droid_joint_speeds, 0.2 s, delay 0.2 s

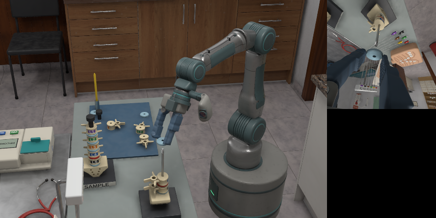R joints -37 -6 102 7 50 -2, 429 327 1160, 38 41 -83, -60 79 11, 40. Torso joints 34. Base. Camera 614 1538 2044, -12 -84 -53, -99 14 0

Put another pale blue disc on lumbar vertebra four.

[-0.01, -0.01, 0.11, 0.01, -0.11, -0.01, 0.66, 0.000, 0.000, 0.000, 0.00]
